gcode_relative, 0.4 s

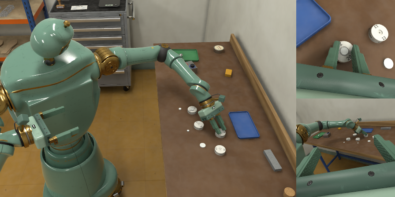R 404 -58 316, 2 100 -7, 100 -2 1, 110. L 573 547 31, 72 5 -69, 6 -100 0, 25. Camera 1102 -225 980, -62 44 -65, 58 81 -1

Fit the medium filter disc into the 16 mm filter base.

T1 G91 G1 X0.0 Y0.1 Z0.0
T2 G91 G1 X-0.2 Y0.5 Z0.3 A0.0 B0.0 C0.0 S18.1
